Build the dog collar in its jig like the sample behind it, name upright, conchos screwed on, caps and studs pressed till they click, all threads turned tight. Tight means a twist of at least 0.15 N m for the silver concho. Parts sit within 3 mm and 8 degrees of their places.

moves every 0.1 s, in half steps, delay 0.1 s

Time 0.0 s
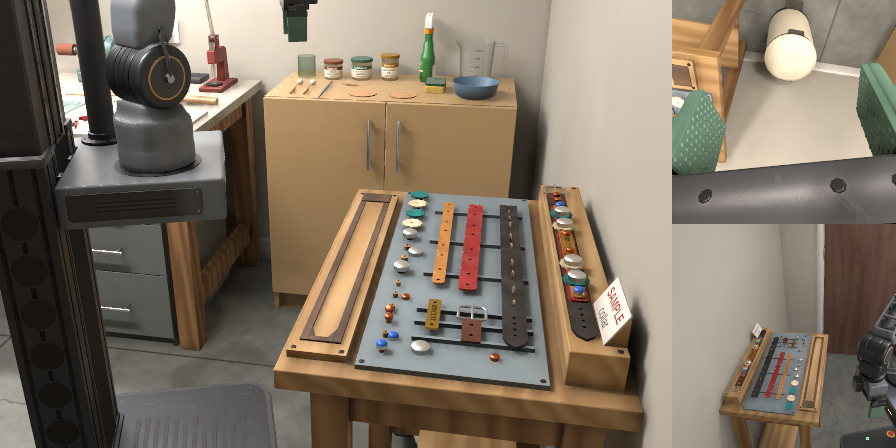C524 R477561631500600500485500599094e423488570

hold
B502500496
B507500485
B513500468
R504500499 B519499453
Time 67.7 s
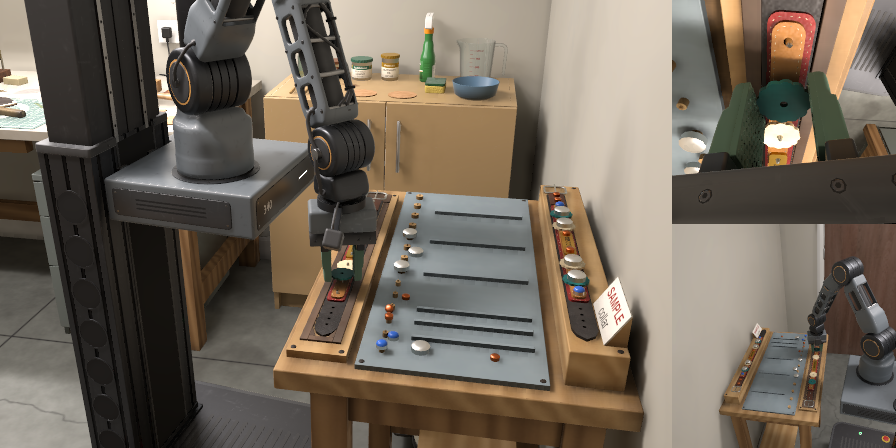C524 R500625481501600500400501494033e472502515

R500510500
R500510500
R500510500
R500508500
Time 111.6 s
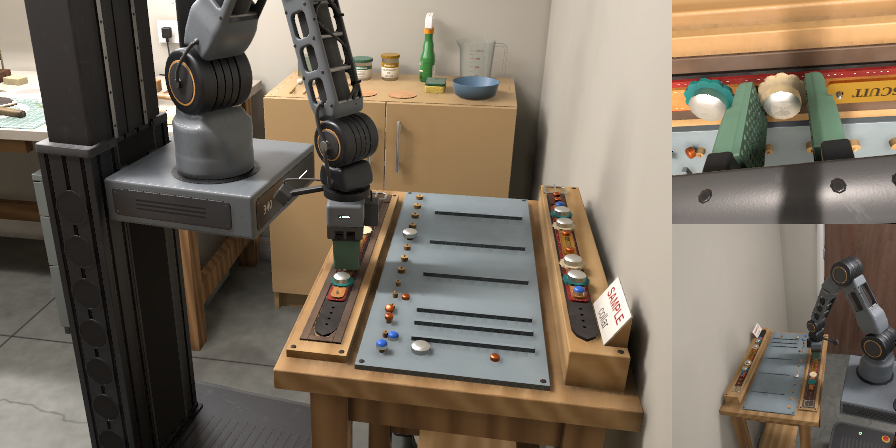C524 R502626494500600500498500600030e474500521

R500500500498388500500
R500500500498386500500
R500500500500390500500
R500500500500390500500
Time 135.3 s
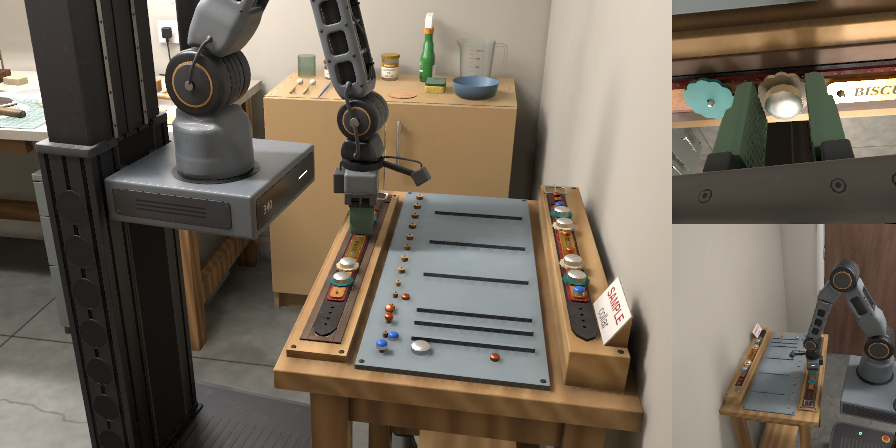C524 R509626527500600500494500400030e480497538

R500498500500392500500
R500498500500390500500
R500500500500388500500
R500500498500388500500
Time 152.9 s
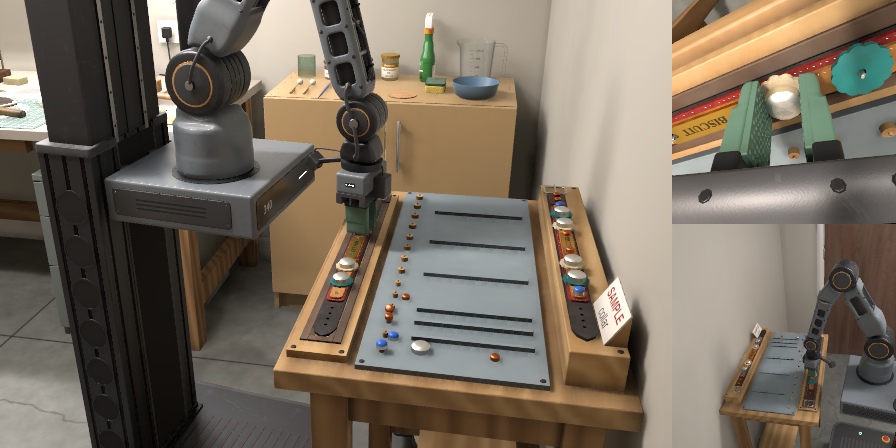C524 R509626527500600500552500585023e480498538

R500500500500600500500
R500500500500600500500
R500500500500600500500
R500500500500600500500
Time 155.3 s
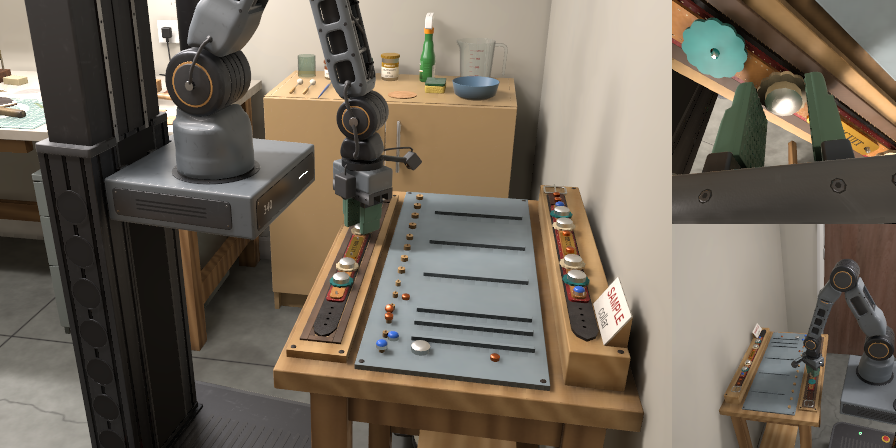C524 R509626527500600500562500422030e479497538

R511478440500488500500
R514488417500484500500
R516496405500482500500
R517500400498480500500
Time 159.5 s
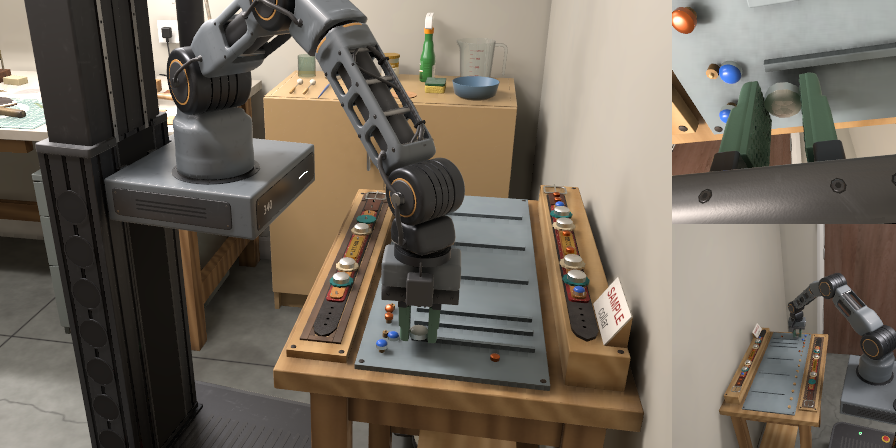C524 R524624444500600499599499490024e483525498

R488490593500406502500
R488500603500400502500
R488498605502400502500
R486498605502400500500
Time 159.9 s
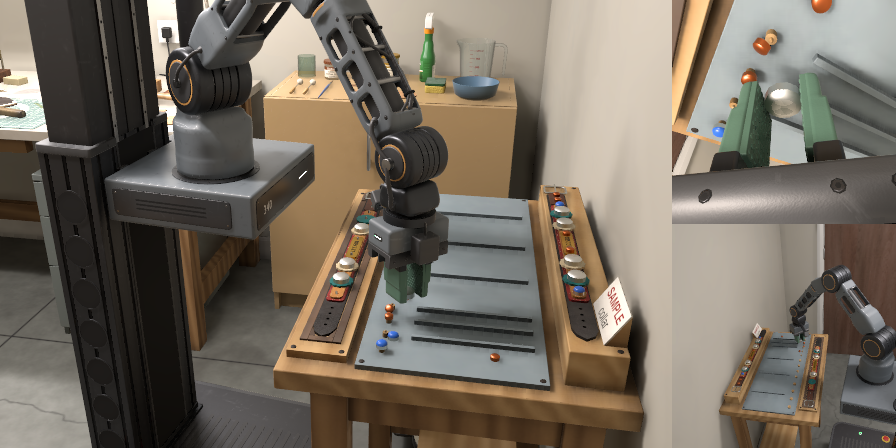C524 R522622461500600499587500549024e482513508

R486500603502400500500
R488500603500398500500
R488500603500400500500
R488500603500400502500
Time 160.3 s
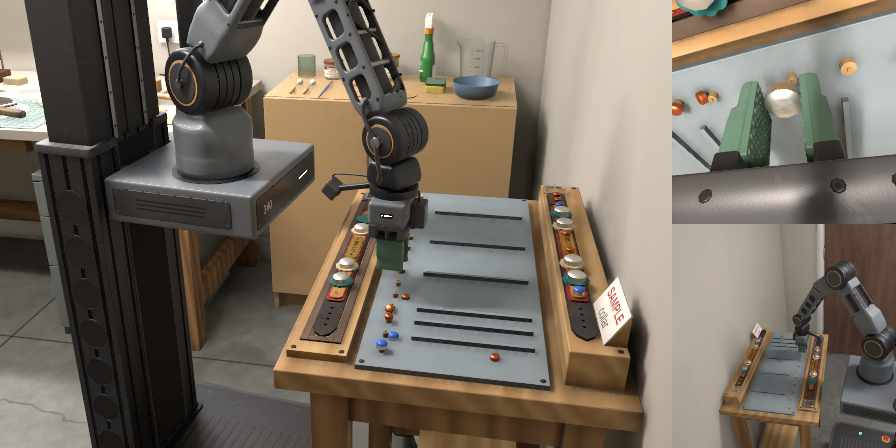C524 R518621487501600499520501598024e480504519

R488500603500398502500
R487500601502400500500
R485500601502400500500
R486500603502398500500
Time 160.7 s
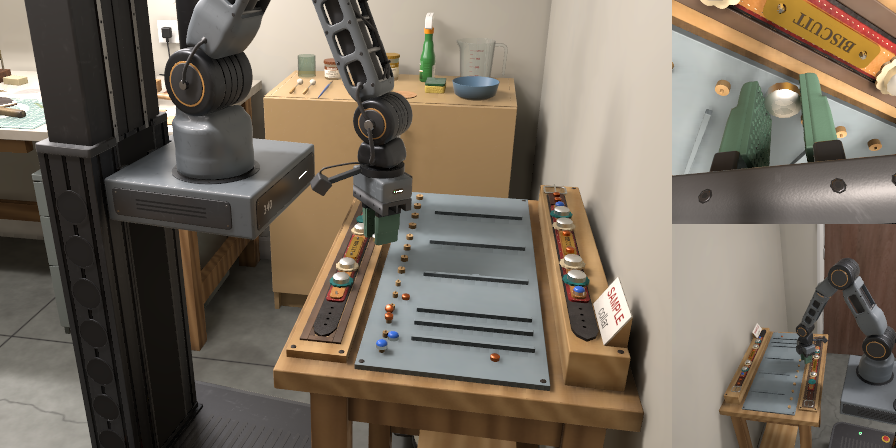C524 R515622510500600499447501585024e479499530

R487500601500400500500
R489500597500400500500
R491502586502402500500
R492510566502412502500
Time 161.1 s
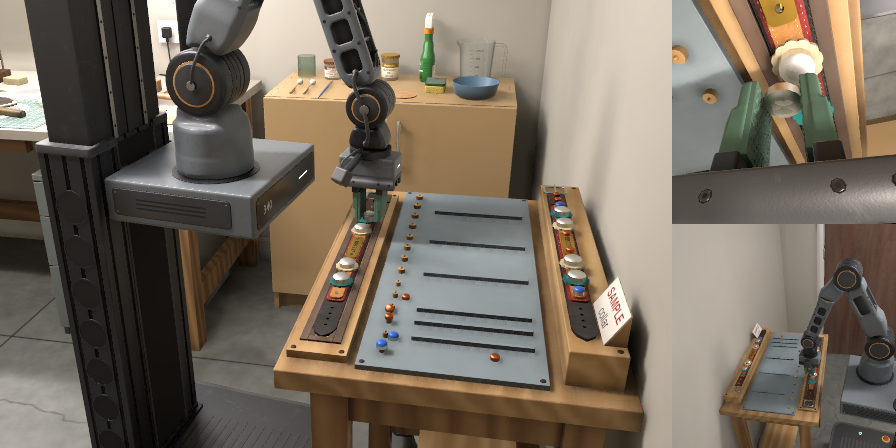C524 R512622531501600499403501524024e477496541

R497516543500430500500
R499512522500460500500
R499504506502486500500
hold
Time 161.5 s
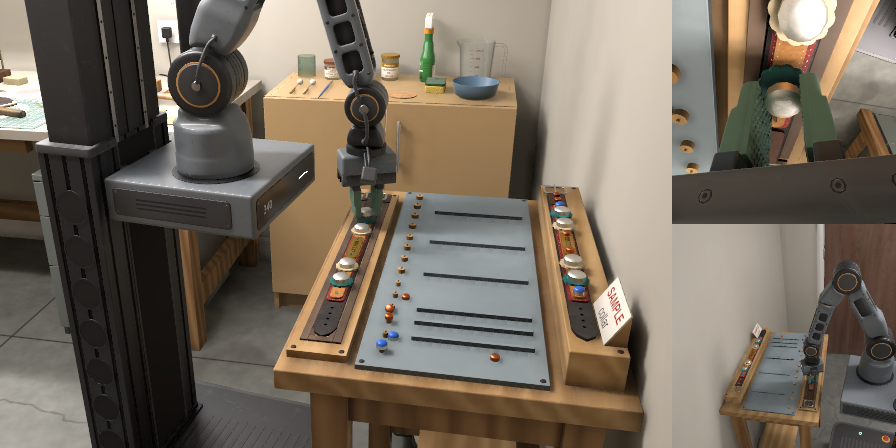C524 R511624540500600499402500481024e479496546

hold
R502500500
R502502500
R500506498
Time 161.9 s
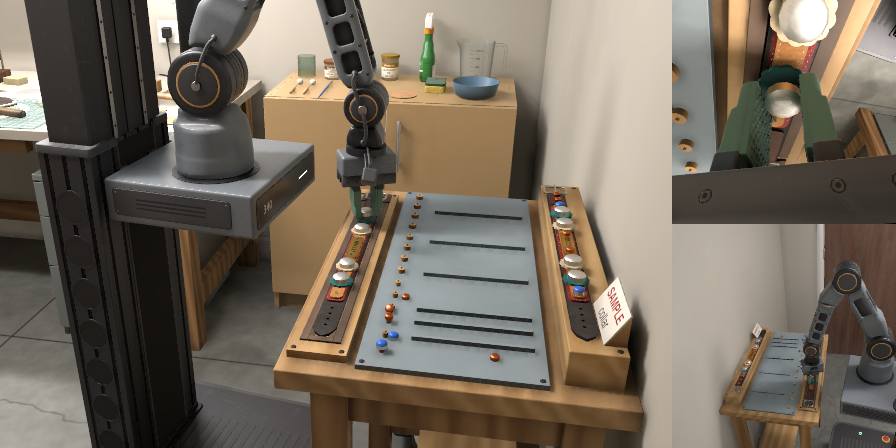C524 R511624540501600500402501481024e479496545

R500506498
R500504500
R500504500
R500504500
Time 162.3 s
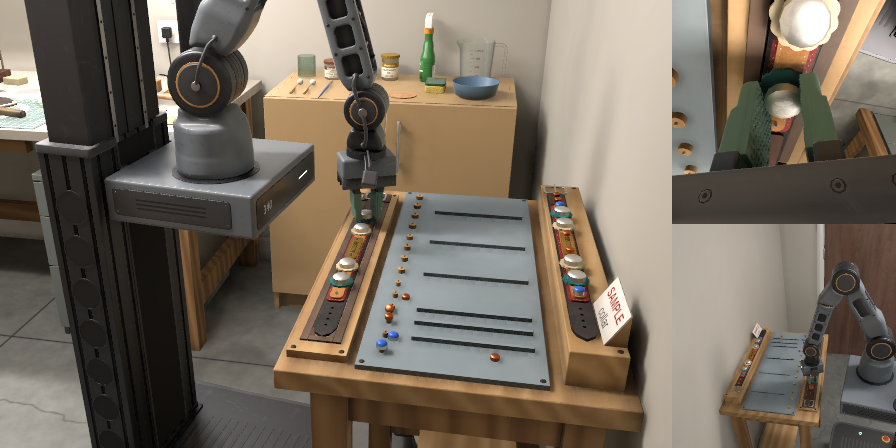C524 R511625539501600500402501481024e480497545

hold
hold
R500502500500550500500
R500502500500598500500
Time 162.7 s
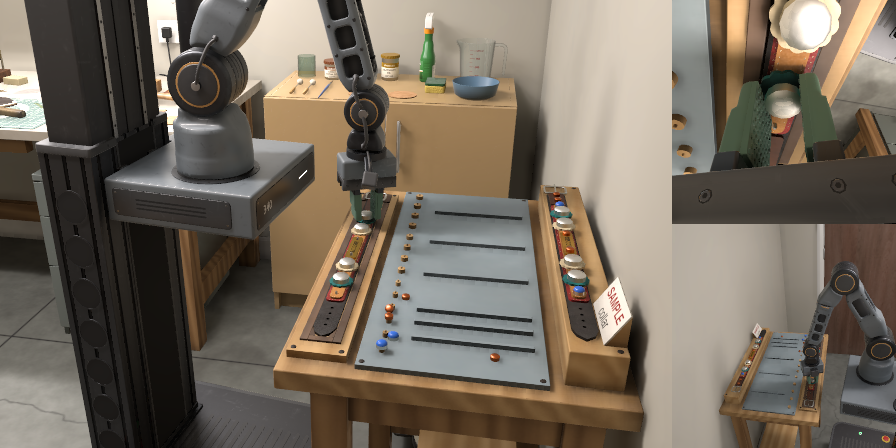C524 R511626539500600500402500481024e481497545

R500502500500616500500
R498502500500618500500
R498502500500618500500
R498502500500616500500
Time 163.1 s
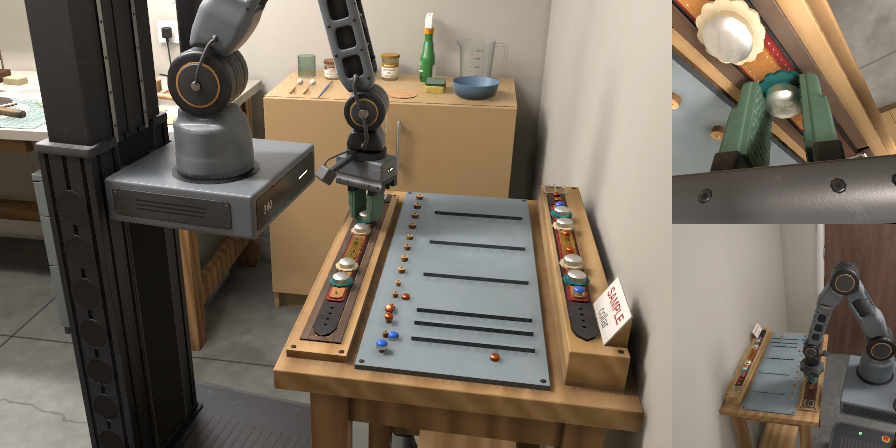C524 R511626539501600500418501558024e481497545

R498502500500618502500
R498502500500618502500
R498502502500618500500
R498502502500620500500
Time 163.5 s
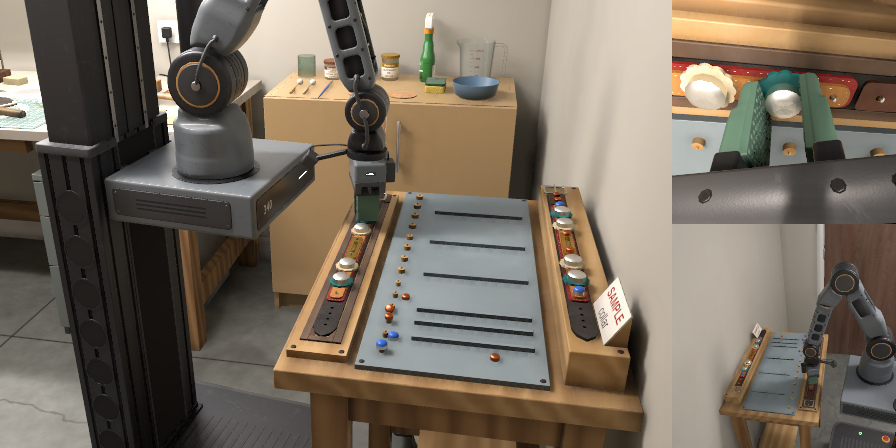C524 R511626539500600500503500600024e481497545

R498502500500618500500
R498502500500618500500
R498502500500618500500
R498502502502616500500
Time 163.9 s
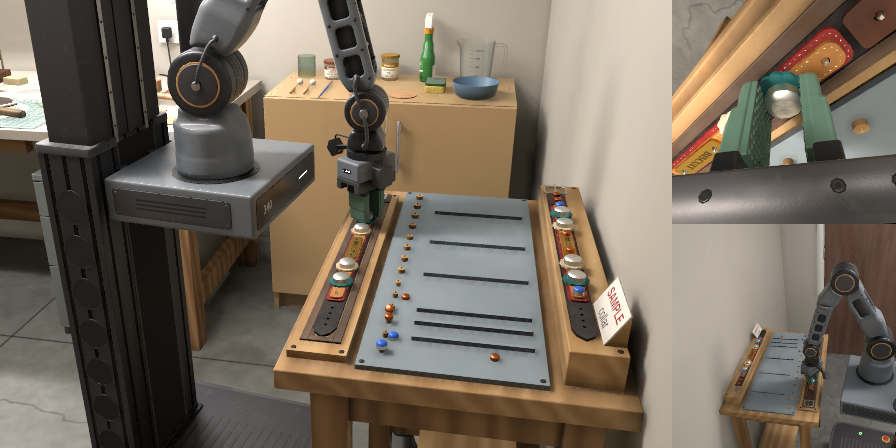C524 R511626539501600500573500569024e481497545

R498502502502618500500
R498502502500618500500
R498502500500618500500
R498502500502618500500
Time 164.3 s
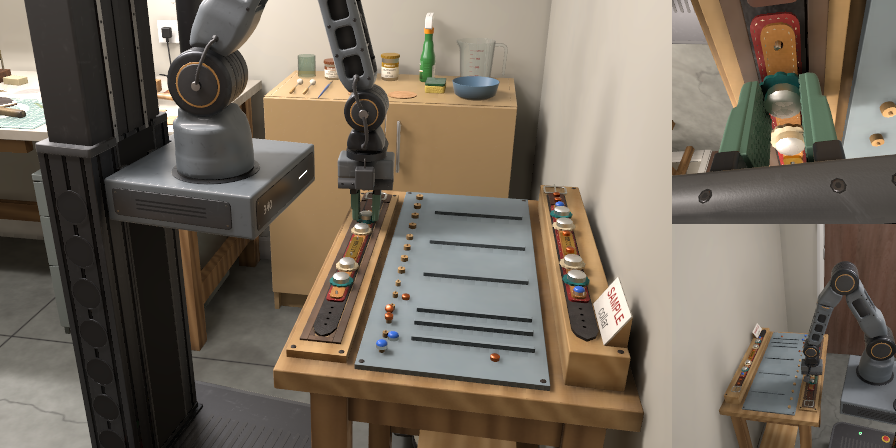C524 R511626539501600500597499477023e481497545

R500502500502618500500
R500502500500618502500
R500502500500616502500
R500502500500608500510
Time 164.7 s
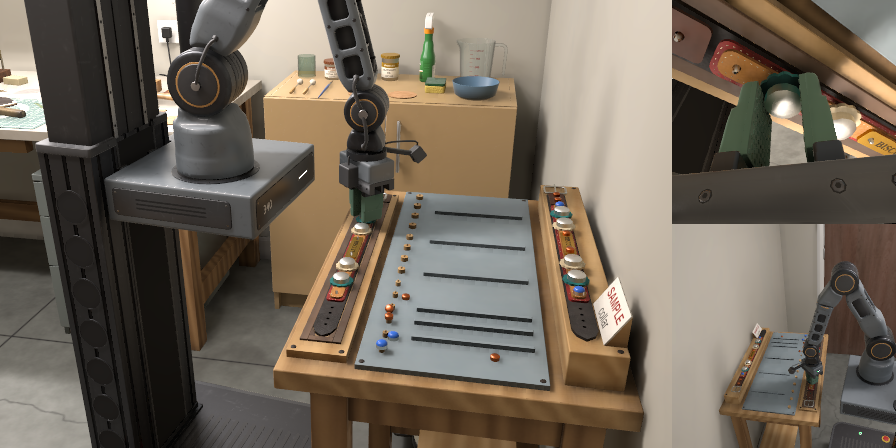C524 R511626539500600500544500410023e481497545

R500502500500568500506
R500502500500526500500
hold
hold
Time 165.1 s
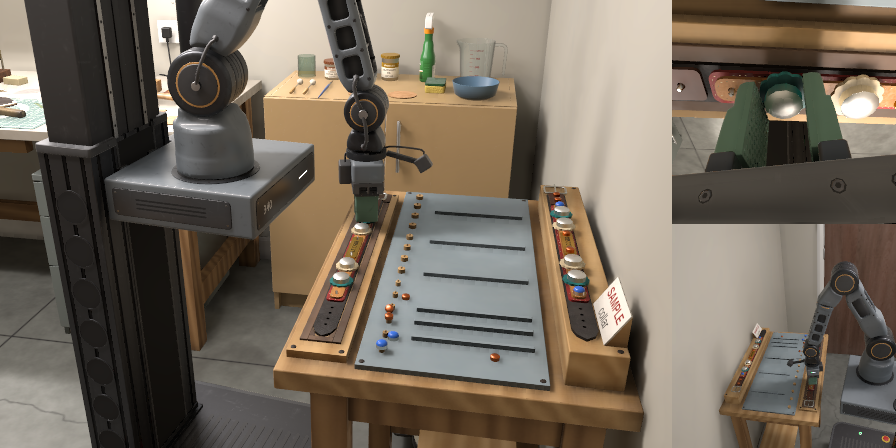C524 R511626539501600500503500400032e481497545

hold
R500500500500490500500
R500500500500452500500
R500498500500412500500
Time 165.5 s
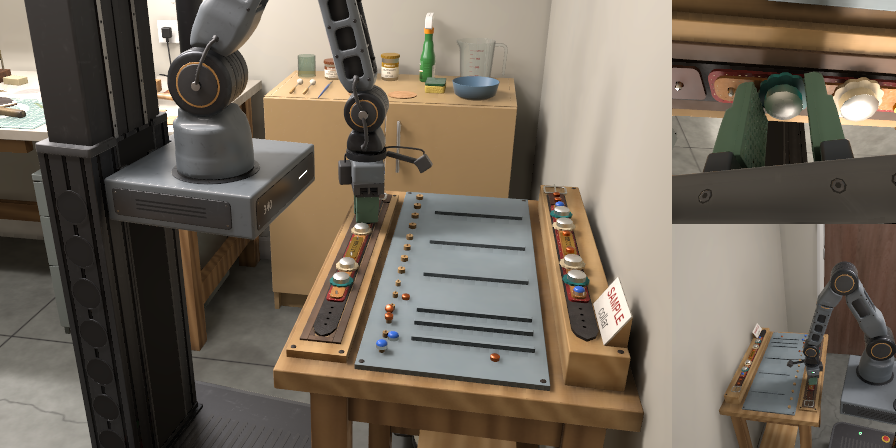C524 R511626539501600500510500401029e481497545

R500498500500392500500
R500500500500388500500
R500500500500386500500
R500500500500388500500
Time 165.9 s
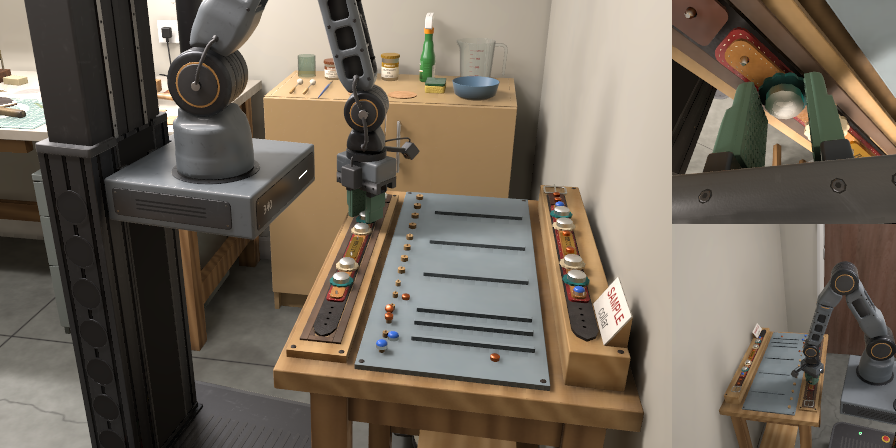C524 R511626539500600500579500438029e481497545

R500500500500388500500
R500500498500386500500
R500500498500388500500
R500500500500388500500
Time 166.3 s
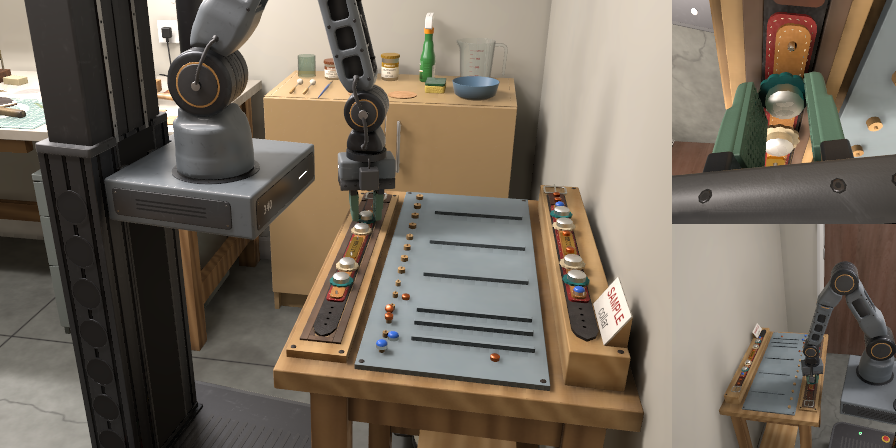C524 R511626539500600500600500508029e481497545

R500500500500388500500
R500500500500390500500
R500500500500388500500
R500500500500386500500
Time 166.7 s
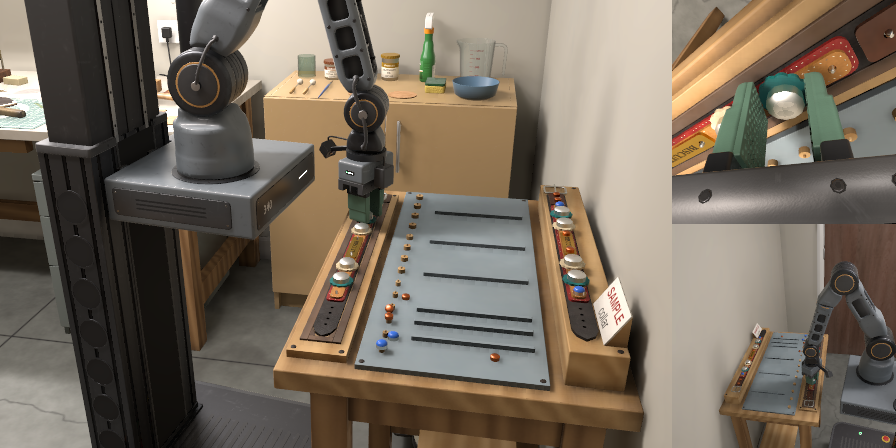C524 R511626539500600500552500585029e481497545

R500500500500388500500
R500498500500388500500
R500498500500388500500
R500500498500388500500
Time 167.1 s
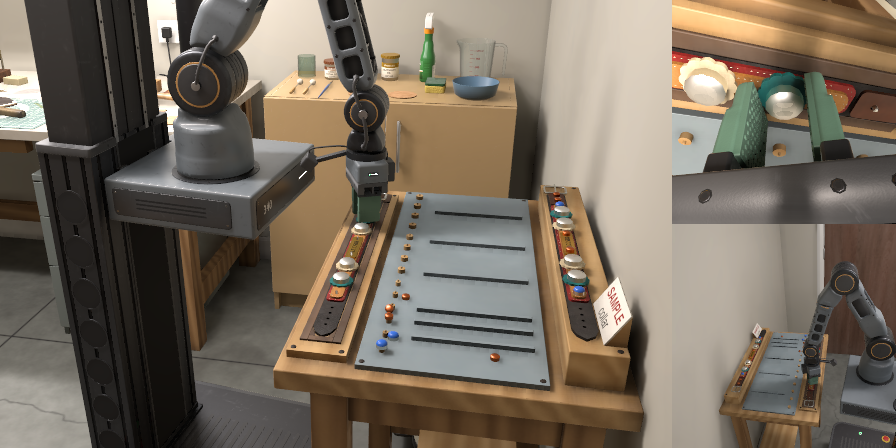C524 R511626539500600500480500598029e481497545

R500500498500388500500
R500500500500388500500
R500500500500388498500
R500500500500388500500
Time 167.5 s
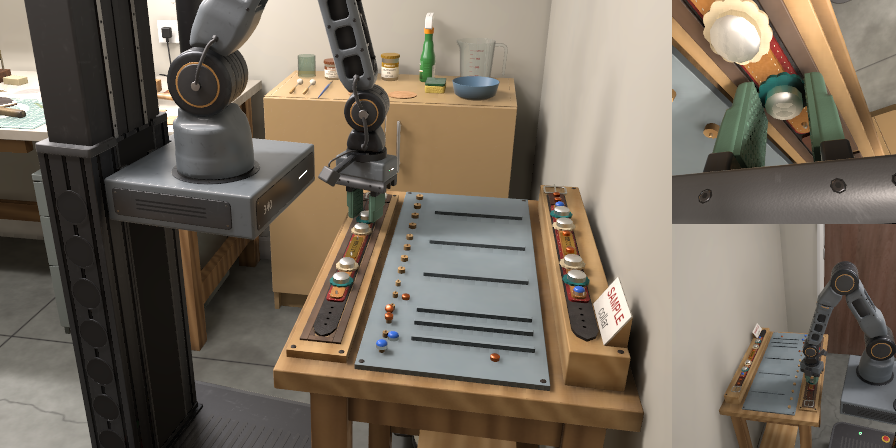C524 R511626539500600500409500541029e481497545

R500500500500388500500
R502500500500388500500
R500500500500388500500
R500500500500396500484
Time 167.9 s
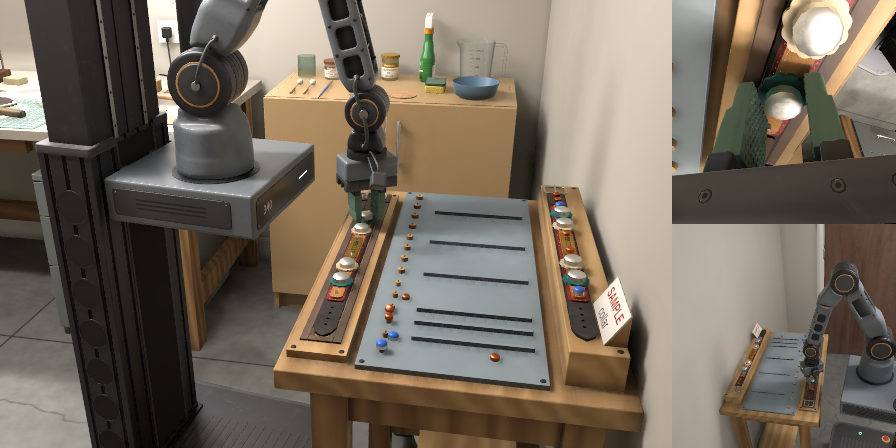C524 R511626539500600500409500459029e481497545

R500500500500434500500
hold
hold
hold
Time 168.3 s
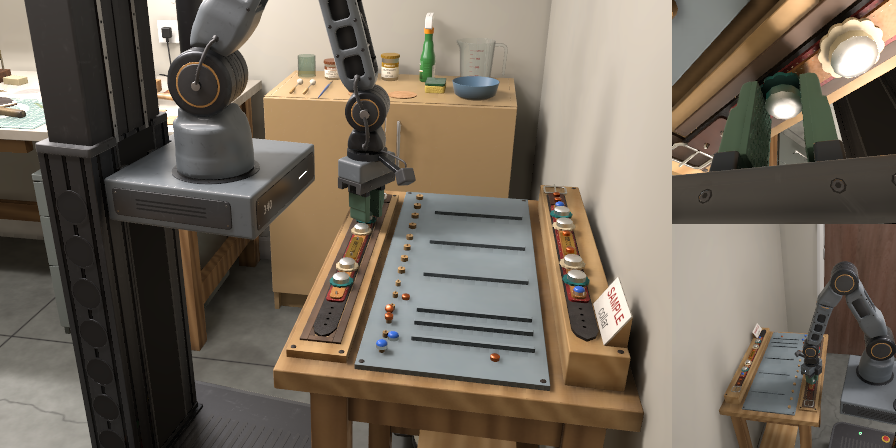C524 R511626539500600500432500427024e481497545

hold
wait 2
R500500500500546500500
R500500500500594500500
R500500500500610500500
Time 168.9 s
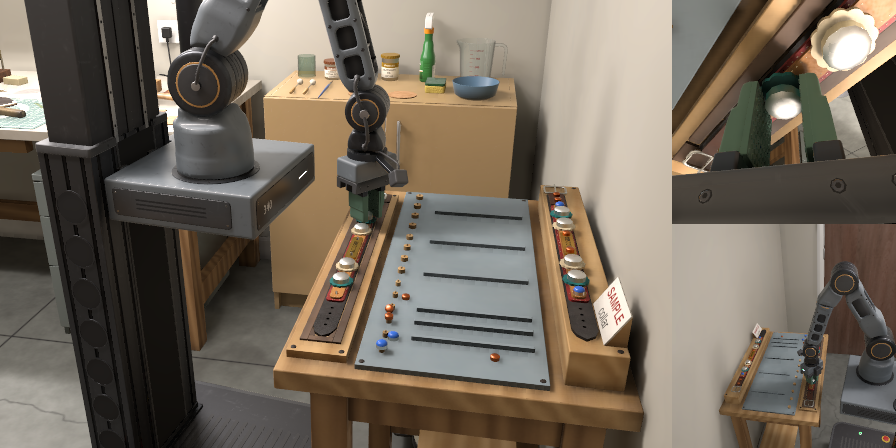C524 R511626539500600500416500445024e481497545

R500500500500612500500
R500500500500612500500
R500500500500612500500
R500500500500612500500
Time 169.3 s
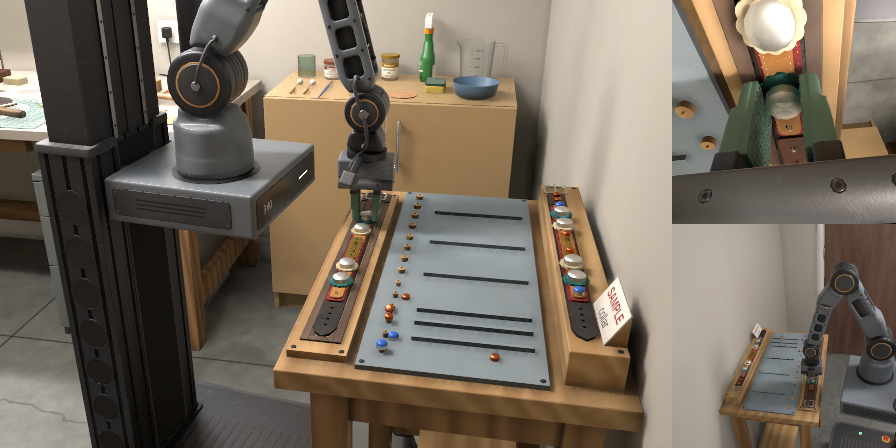C524 R511626539500600500403500526024e481497545

R500500500500610500500
R500500500500610500500
R500500500500612500500
R500500500500614500500
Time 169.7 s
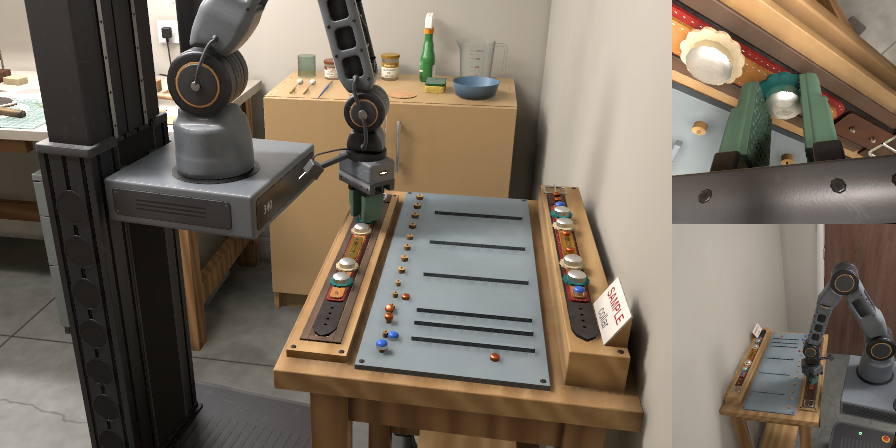C524 R511626539500600500454500589024e481497545

R500500500500612500500
R500500500500612500500
R500500498500612500500
R500500498500612500500
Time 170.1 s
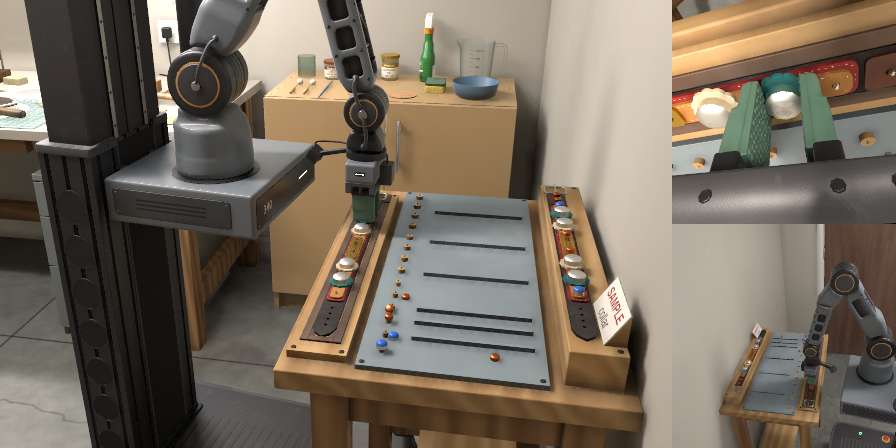C524 R511626539501600500537500593024e481497545

R500500500500612500500
R500500500500612500500
R500500500500612500500
R500500500500612500500
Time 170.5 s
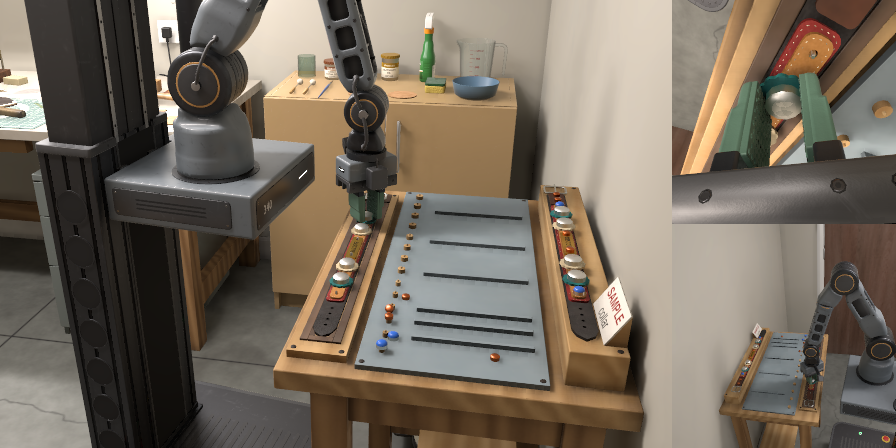C524 R511626539501600500594500535024e481497545

R500500500500612500500
R500500498500612500500
R500500498502612500500
R500500500502610500500
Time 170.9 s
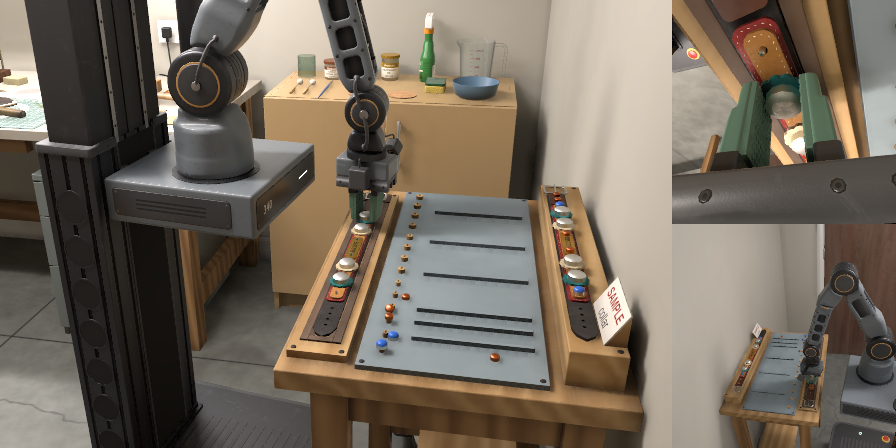C524 R511626539500600500588499453024e481497545

R500500500500612500500
R498500500500612502500
R498500500500606502510
R500500500500566500506
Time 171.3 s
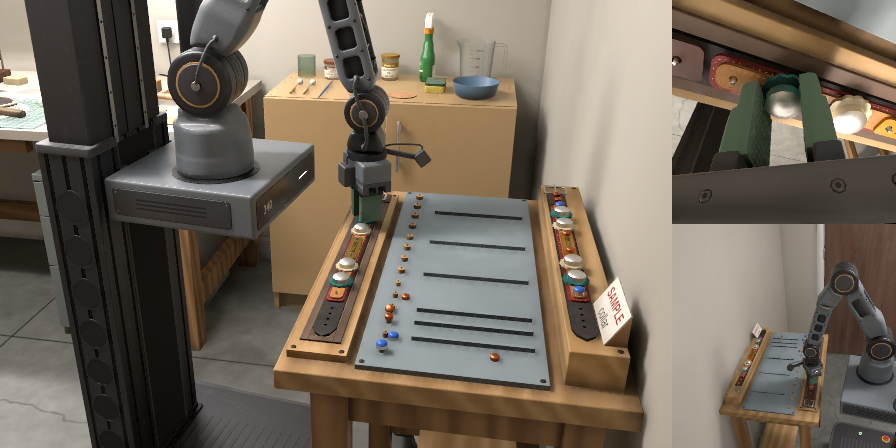C524 R511626539500600500525500403024e481497545

hold
hold
R500500500500492500500
R500500500500454500500
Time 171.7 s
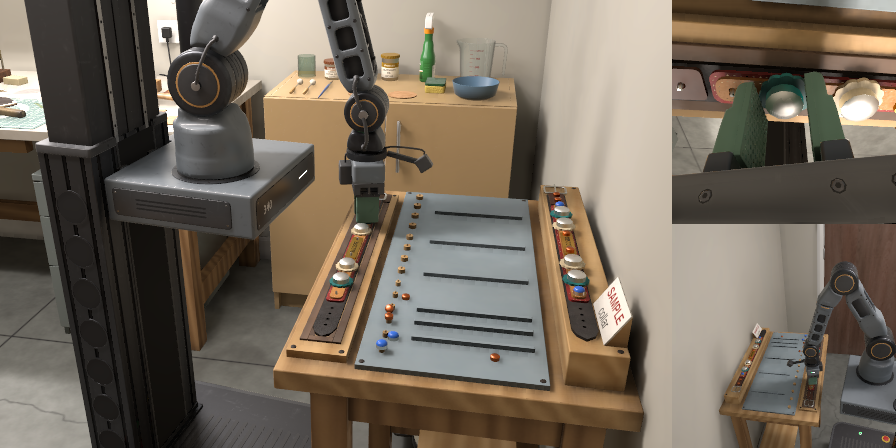C524 R511626539501600500506500400030e481497545

R500500500500412500500
R500500500500392500500
R500500498500388500500
R500500498500388500500
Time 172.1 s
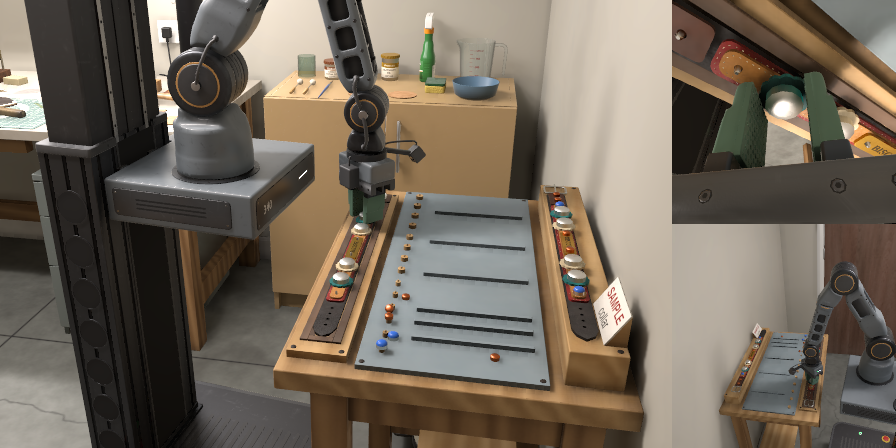C524 R511626539501600500565500424030e481497545

R500500500500386500500
R500500500500388500500
R500500500500388500500
R500500500500388500500
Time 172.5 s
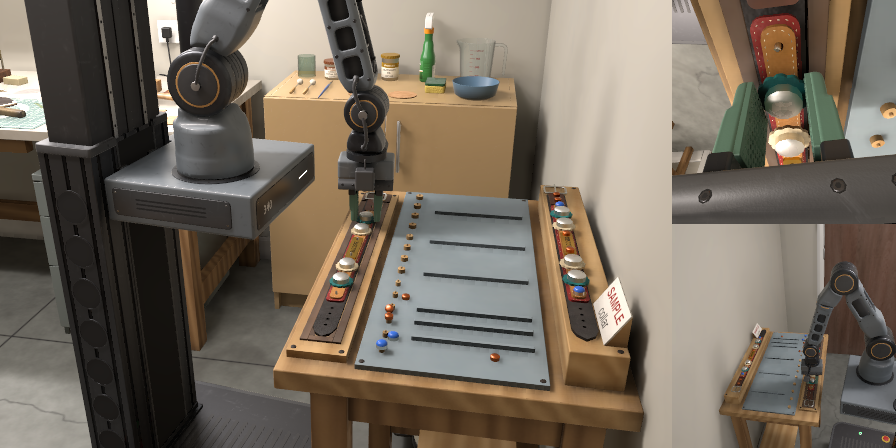C524 R511626539500600500600500499030e481497545

R500500500500388500500
R500500500500386500500
R500500500500388500500
R500500500500390500500
